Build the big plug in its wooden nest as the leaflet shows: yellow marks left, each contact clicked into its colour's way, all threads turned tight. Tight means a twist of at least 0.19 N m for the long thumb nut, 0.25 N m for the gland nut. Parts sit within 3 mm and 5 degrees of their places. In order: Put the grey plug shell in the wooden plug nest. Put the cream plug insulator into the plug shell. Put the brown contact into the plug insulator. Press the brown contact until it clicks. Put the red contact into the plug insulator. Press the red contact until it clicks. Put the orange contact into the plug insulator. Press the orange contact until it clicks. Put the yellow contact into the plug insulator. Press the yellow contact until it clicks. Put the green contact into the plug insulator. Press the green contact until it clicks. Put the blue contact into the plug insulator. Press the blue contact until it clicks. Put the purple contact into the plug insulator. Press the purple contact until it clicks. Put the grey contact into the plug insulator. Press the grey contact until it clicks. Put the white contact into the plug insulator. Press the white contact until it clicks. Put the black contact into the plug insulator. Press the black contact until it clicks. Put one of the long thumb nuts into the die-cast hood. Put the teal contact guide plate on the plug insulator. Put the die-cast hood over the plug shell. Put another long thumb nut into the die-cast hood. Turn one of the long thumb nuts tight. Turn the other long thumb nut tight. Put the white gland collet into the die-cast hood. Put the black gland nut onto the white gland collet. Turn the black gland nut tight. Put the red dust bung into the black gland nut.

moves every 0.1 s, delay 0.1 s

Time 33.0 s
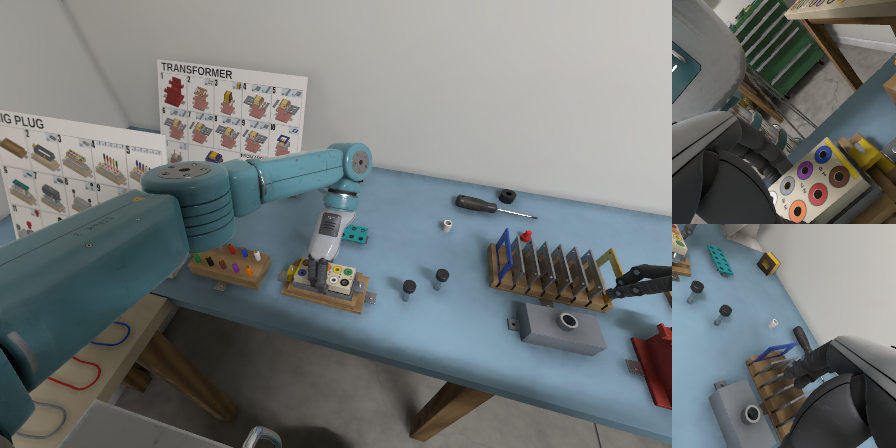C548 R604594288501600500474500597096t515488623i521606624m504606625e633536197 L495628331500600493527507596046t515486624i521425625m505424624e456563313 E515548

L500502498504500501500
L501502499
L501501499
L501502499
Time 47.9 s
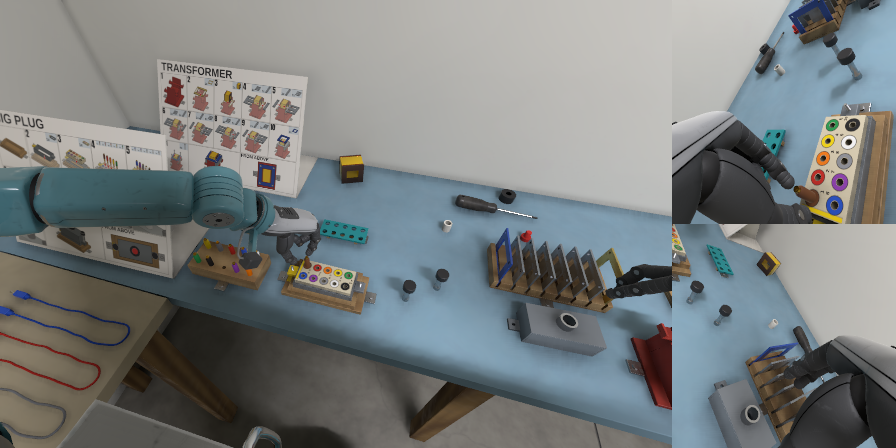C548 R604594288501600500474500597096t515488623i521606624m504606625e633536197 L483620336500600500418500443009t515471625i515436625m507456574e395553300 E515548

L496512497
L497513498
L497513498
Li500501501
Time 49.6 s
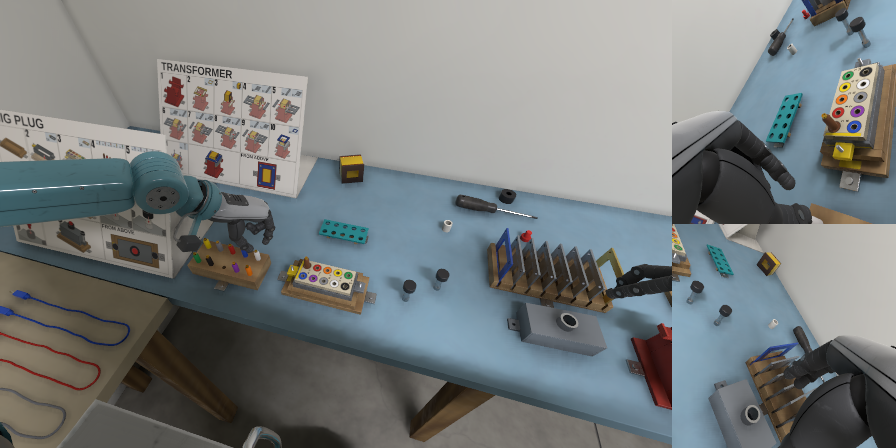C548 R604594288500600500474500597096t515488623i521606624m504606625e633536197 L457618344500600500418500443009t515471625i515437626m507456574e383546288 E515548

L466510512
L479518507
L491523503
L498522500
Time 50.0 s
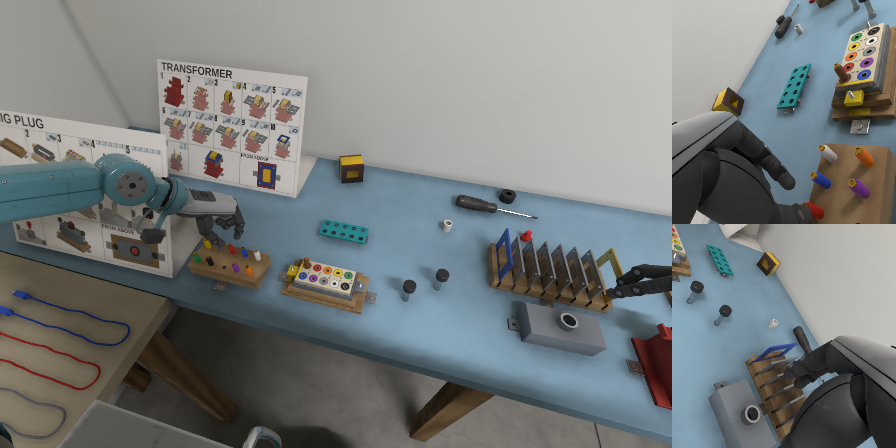C548 R604594287501600500474500597096t515488623i521606624m504606625e633536197 L444625349500600500418500443009t515471625i515437626m507456574e382547287 E515548

L500516500
L500508500
hold
hold
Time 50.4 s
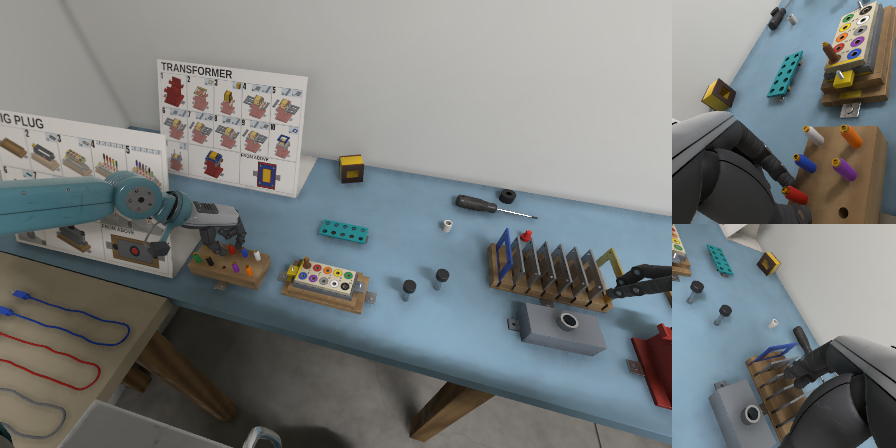C548 R604594287501600500474500597096t515488623i521606624m504606625e633536197 L444629348500600500418500443009t515471625i515437626m507456574e382549287 E515548

Lt500496500i500505500
Lt500494500i501507500
Lt500494500i501507500
Lt500494500i501507500
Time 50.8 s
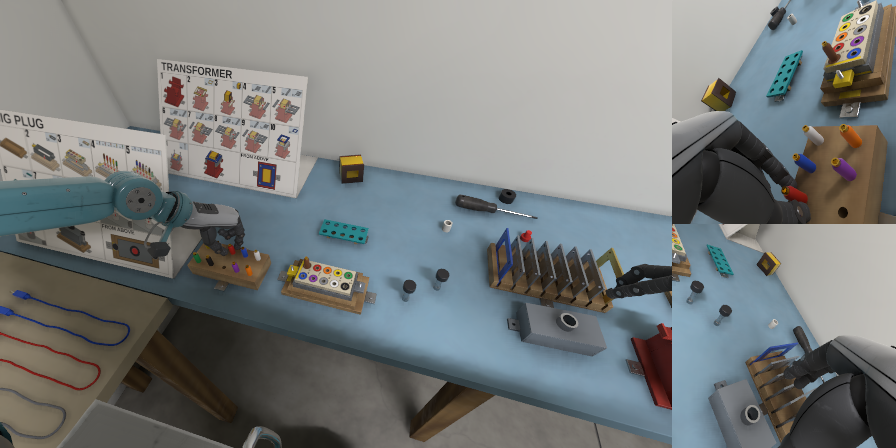C548 R604594288501600500474500597096t515488623i521606624m504606625e633536197 L444629348500600500418500443002t515466625i516442626m507456574e382549287 E515548

Lt500498499i500503499
Lt500495498i501507497m500500499
L500500500t501494498i502508497m500500497
L500496500i501507497
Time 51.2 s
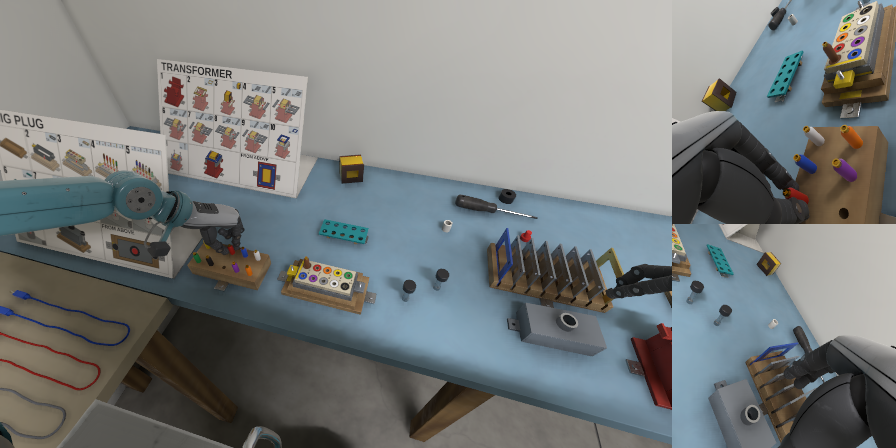C548 R604594287501600500474500597096t515488623i521606624m504606625e633536197 L444629349500600500418500443001t515466625i516444626m507456573e382549287 E515548

L500489500m500500497
L500478500i501506498m500500497
L500469500t501496499i501504499m500500497
L501461500
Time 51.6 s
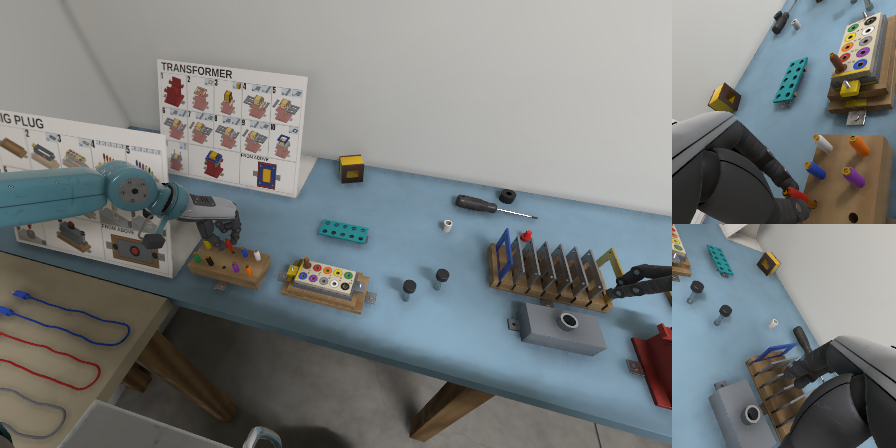C548 R604594288501600500474500597096t515488623i521606624m504606625e633536197 L444621349500600500418500443001t515466625i516444626m507456569e381546286 E515548

L504459499
L518467495t500495499i500505498e501489503
L534479491
L544489489
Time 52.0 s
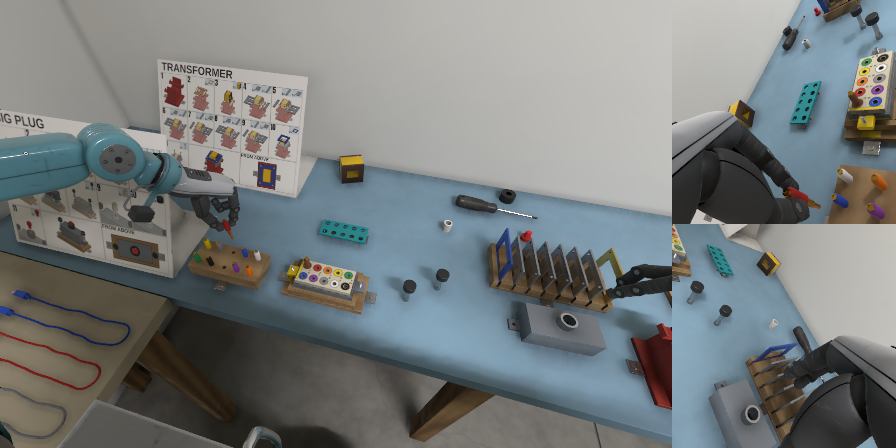C548 R604594288501600500474500597096t515488623i521606624m504606625e633536197 L452607347500600500418500443001t515466625i516443626m507456568e381542286 E515548

L548497488
L549500488
L549500487
L549500487
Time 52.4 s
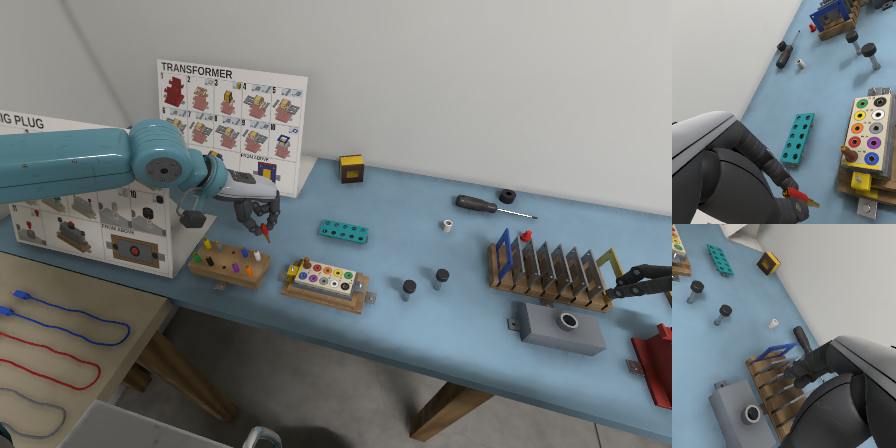C548 R604594288501600500474500597096t515488623i521606624m504606625e633536197 L472606341500600500418500443001t515465625i516443626m507456568e389544296 E515548

L548501487
L540505489
L530509492e523505516
L517517496e514507509
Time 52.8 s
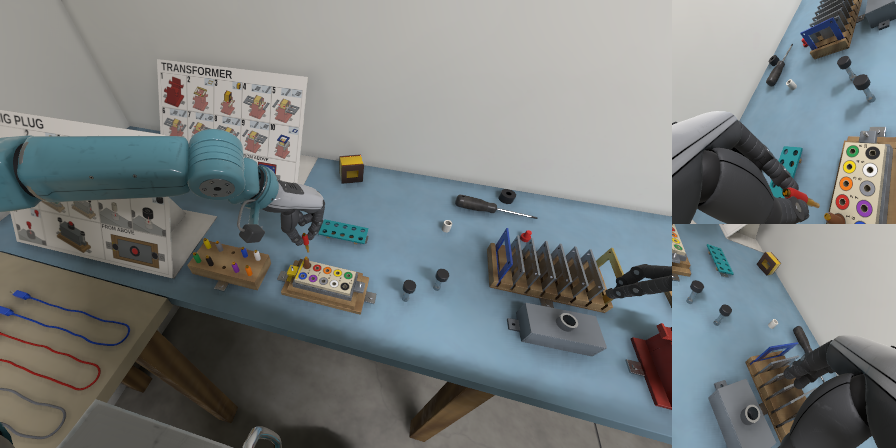C548 R604594288501600500474500597096t515488623i521606624m504606625e633536197 L490608337500600500418500443001t515465625i516443626m507456568e400548305 E515548

L506523498
L500522499
L499514500
L500507500
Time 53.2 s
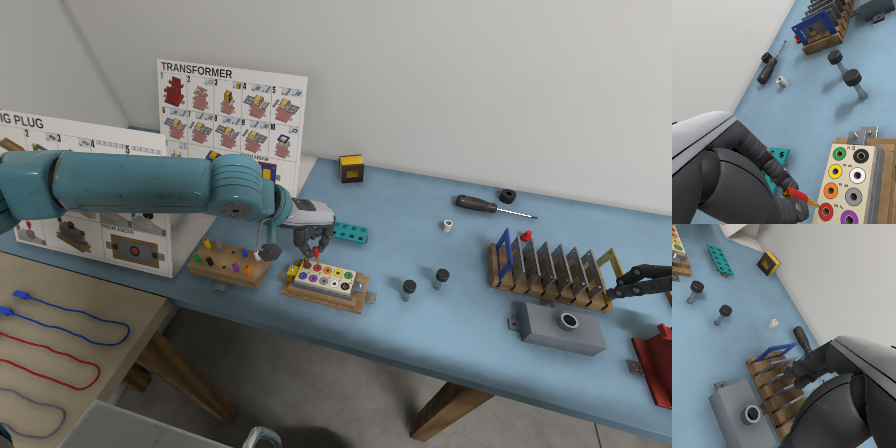C548 R604594287501600500474500597096t515488623i521606624m504606625e633536197 L491616336500600500418500443001t515465625i516443626m507456568e402551306 E515548

hold
hold
hold
L500502501498500503500
L501504502497500505500
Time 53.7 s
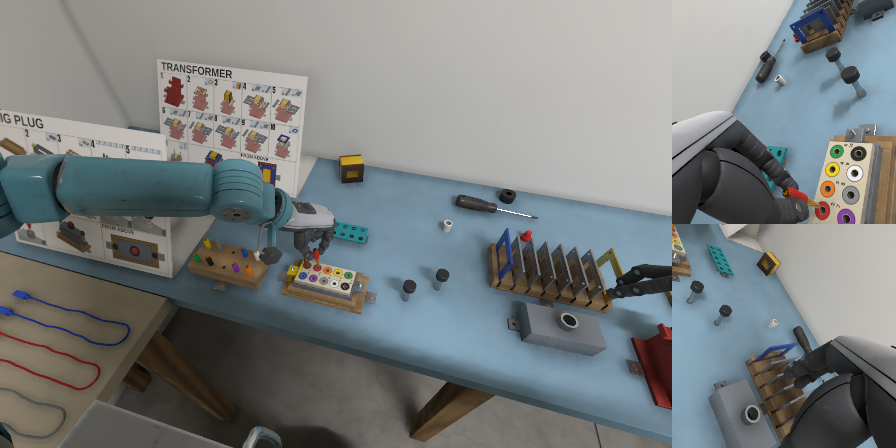C548 R604594288501600500474500597096t515488623i521606624m504606625e633536197 L491617336498600499418498443001t515465625i516443626m507456568e403552306 E515548

L501506502497500505500
L501508501498500503500
L500512500499500502500
L500515500
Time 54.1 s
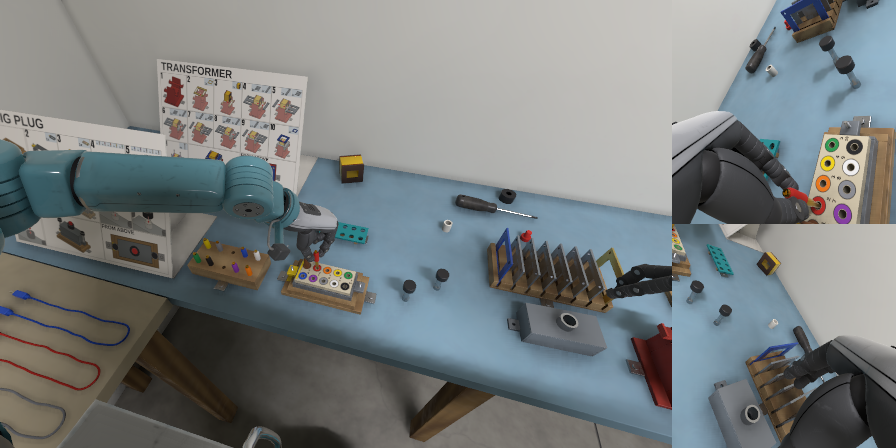C548 R604594287501600500474500597096t515488623i521606624m504606625e633536197 L491621337493600496418492444001t515465625i516443626m507456568e406552308 E515548

L500515500
L500513499
L500508500
hold
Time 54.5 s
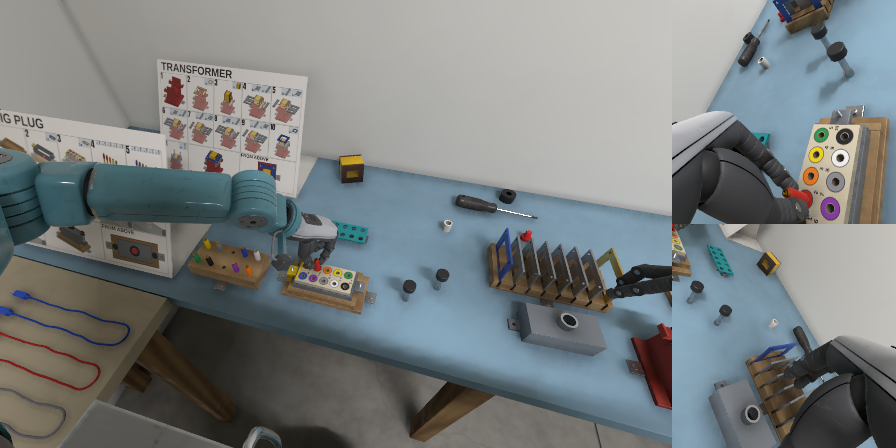C548 R604594287501600500474500597096t515488623i521606624m504606625e633536197 L491626337493600496418492444001t515465625i516443626m507456568e407555308 E515548

hold
Lt501496499i500503499
Lt500499500i500501500
Lt500501500i500499500
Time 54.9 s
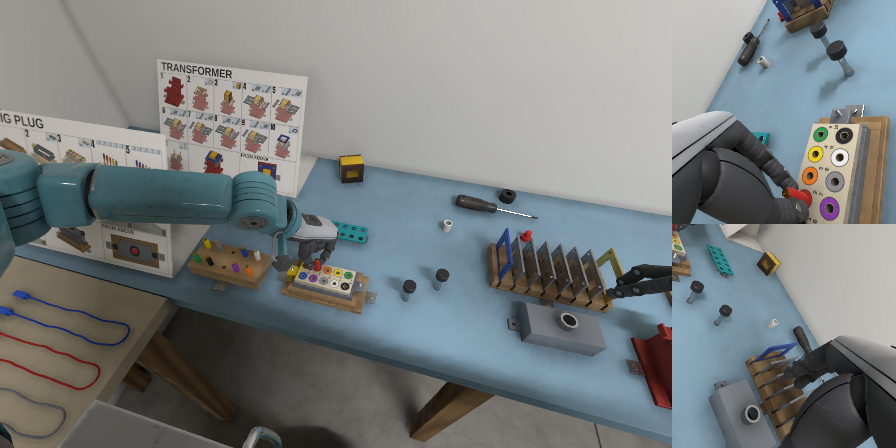C548 R604594287501600500474500597096t515488623i521606624m504606625e633536197 L491626337493600496418492444001t515466625i516443626m507456568e407555308 E515548

Lt500502500i500499500
Lt500502500i500498500
Lt500503500i500497500
Lt500505500i499494500m500500501
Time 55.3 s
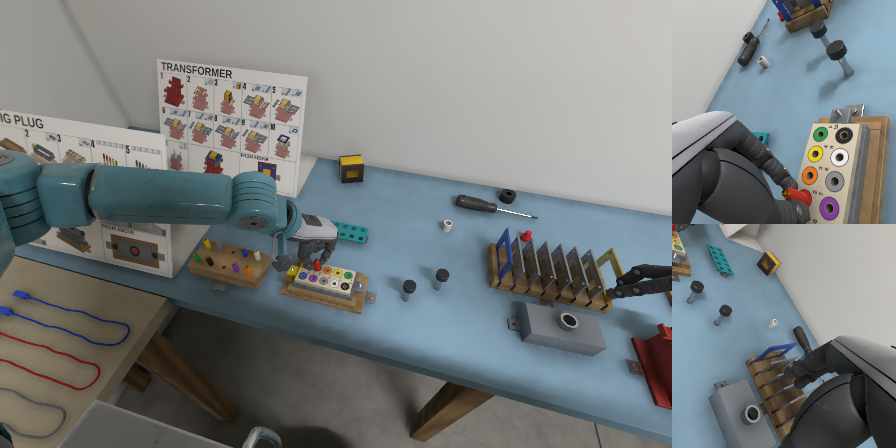C548 R604594287501600500474500597096t515488623i521606624m504606625e633536197 L491626337493600496418492444004t515468625i516441626m507456568e407555308 E515548

Lt500503500m500500502
hold
Lm500500502
Lm500500502
Lt501499499i500500499m499500502
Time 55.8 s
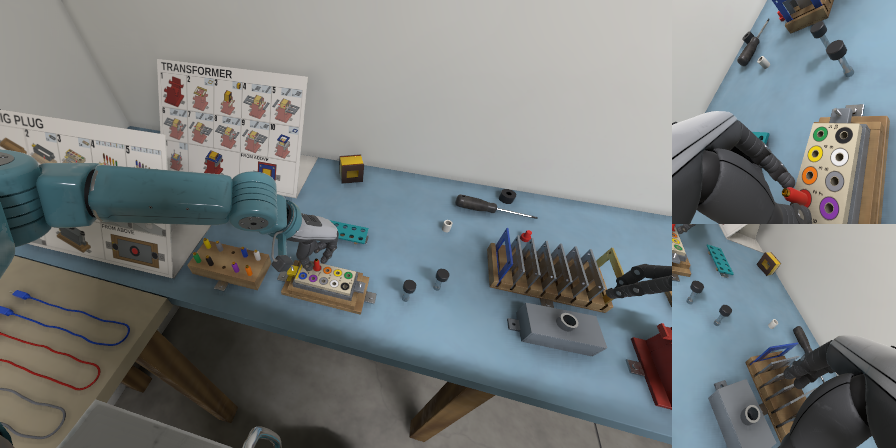C548 R604594287501600500474500597096t515488623i521606624m504606625e633536197 L491626337493600496418492444009t515471625i515436626m507456572e407555308 E515548

Lm499500502
Lm500500502
Lm500500502
hold
L500499500
L500494500
L499488499500500499500
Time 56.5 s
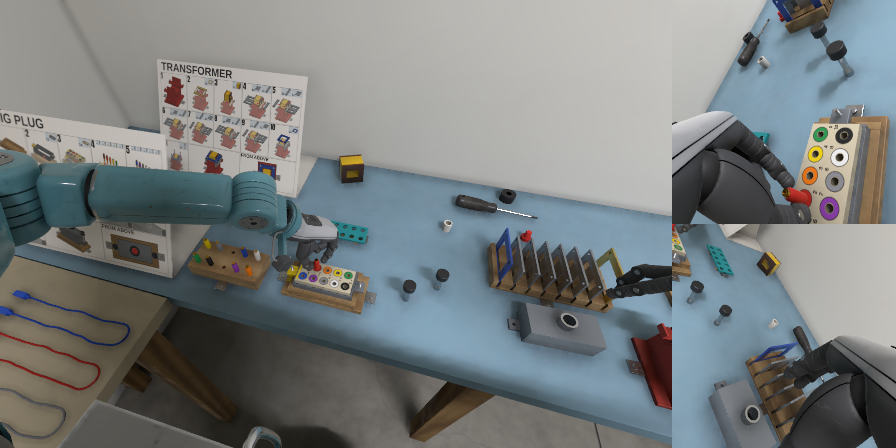C548 R604594287501600500474500597096t515488623i521606624m504606625e633536197 L491625337493600496418492444008t515470624i515436625m506456574e407555308 E515548

L494484495502500497500
L489484492503500495500
L488494492503500495500
L492505494502500497500
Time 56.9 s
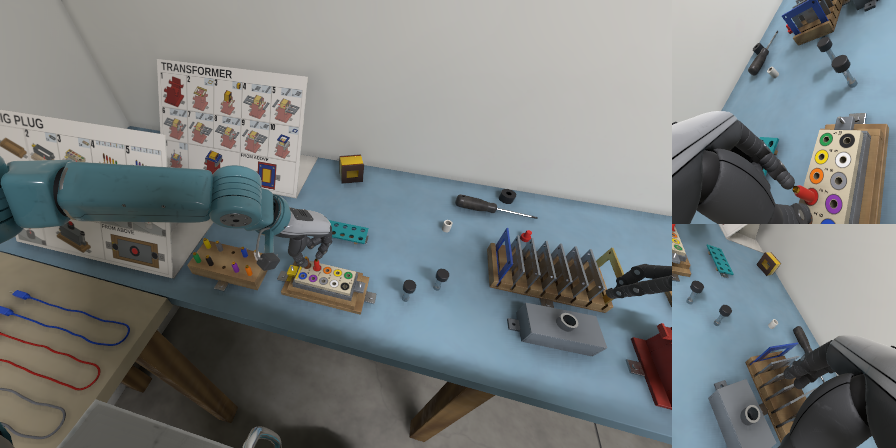C548 R604594288500600500474500597096t515488623i521606624m504606625e633536197 L488620334499600499418499443008t515470624i515436625m506456574e400553304 E515548

L496510496
L496513498499500500500
L496514498i500500501
hold
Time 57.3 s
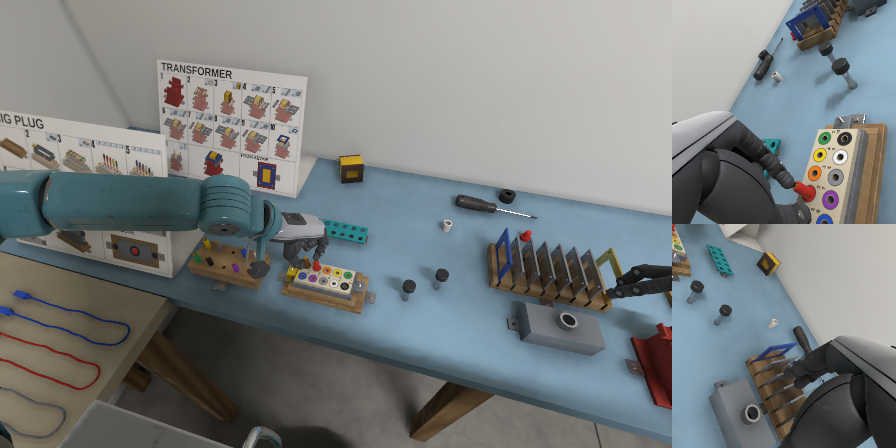C548 R604594288500600500474500597096t515488623i521606624m504606625e633536197 L488620334502600501417503444009t515470624i515436625m506456574e398554303 E515548

hold
hold
L498505499e504497503
L499497500e503493504
L498492501
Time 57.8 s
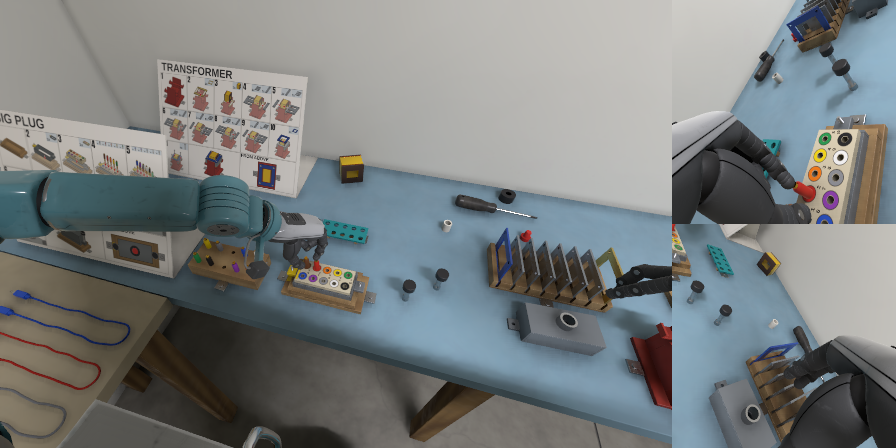C548 R604594288501600500474500597096t515488623i521606624m504606625e633536197 L487620334502600500418502443009t515470624i515435626m506456574e398553303 E515548

L494489500
L480494500
L464500501
L453503502
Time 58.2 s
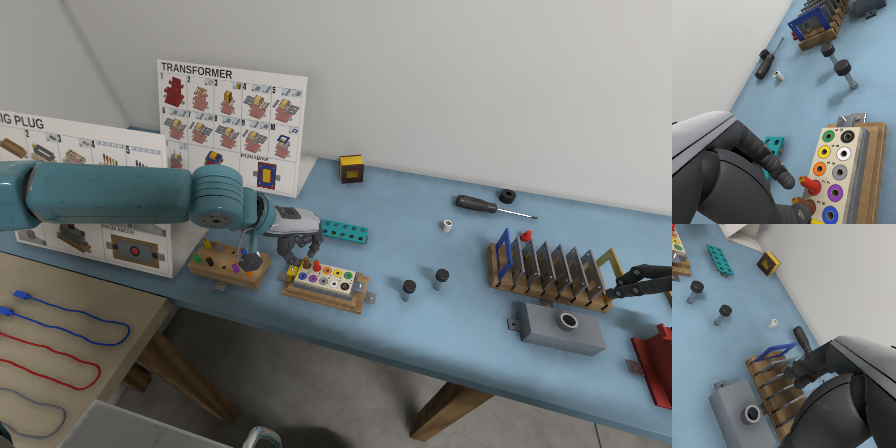C548 R604594288500600500474500597096t515488623i521606624m504606625e633536197 L481617334500600500418500443009t515470624i515436626m506456574e392550298 E515548

L449504502
L452506502
L460510501
L475518501
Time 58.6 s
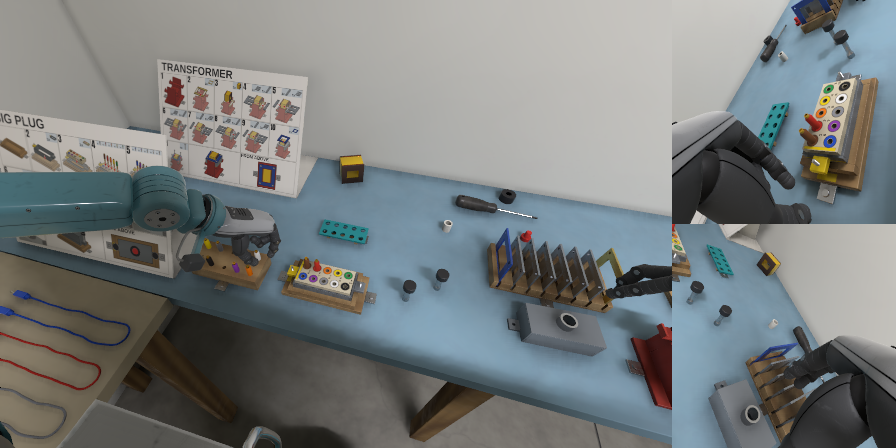C548 R604594288500600500474500597096t515488623i521606624m504606625e633536197 L461619335501600500418500443009t515470624i515436626m506456574e381546287 E515548

L489524501
L497522500
L500516500
L501509500
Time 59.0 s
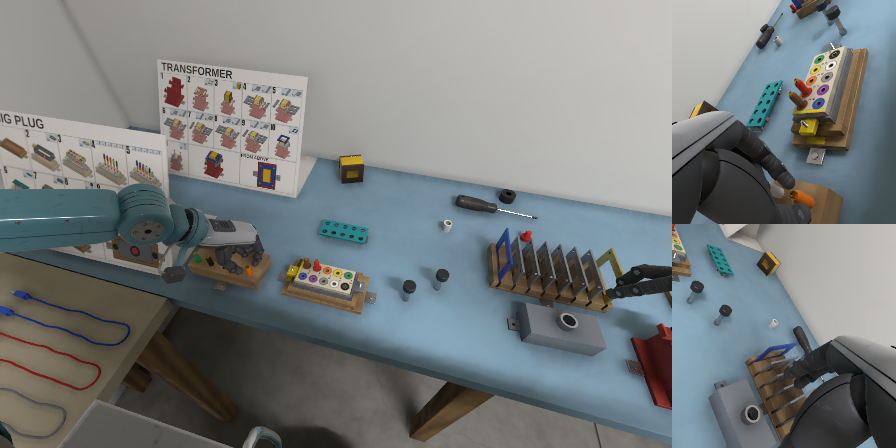C548 R604594288501600500474500597096t515488623i521606624m504606625e633536197 L456629335500600500418500443009t515470624i515436626m506456574e382549287 E515548

hold
L500500500
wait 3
Lt500496501i501506500
hold
